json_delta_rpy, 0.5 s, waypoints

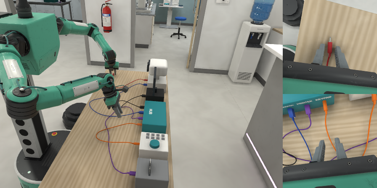R 618 -260 926, 34 0 -94, -1 -100 0, 25. L 444 408 841, -1 40 -91, 100 3 1, 27. Base. Camera 775 -1108 1573, -5 85 -52, 100 8 4

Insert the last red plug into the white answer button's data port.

{"right": {"position": {"x": -0.3, "y": -0.5, "z": 0.1}}, "left": {"position": {"x": -0.4, "y": 1.6, "z": -9.6}, "rotation": {"roll": -0.2, "pitch": 0.1, "yaw": -0.1}}}
